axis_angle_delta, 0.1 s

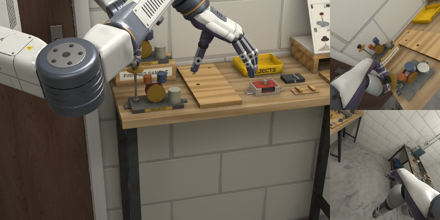R 622 -64 342, 0 0 -100, 100 0 0, 96, tips 15 -12 123, 21 106 124, 4 106 125, -13 107 122, -28 104 102. L 353 417 154, 0 0 -100, 3 -100 0, 18, tips 16 -31 124, 23 -64 125, 6 -63 125, -10 -40 59, -21 -40 54. Base. Camera 603 -1065 757, -9 88 -46, 100 10 -2

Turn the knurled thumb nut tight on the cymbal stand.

right position: -0.1 0.0 0.0; thumb: 0.0 0.0 0.0
left position: -0.1 0.0 0.0; rotation: 0.00 0.00 -1.00 28.4; gripper: 0.3; thumb: -0.1 -1.2 -0.3; index: -0.1 0.6 -0.1; middle: 0.0 0.6 -0.2; ring: 0.0 -0.1 -0.2; little: 0.0 -0.1 -0.2
base: 0.0 0.0 0.0
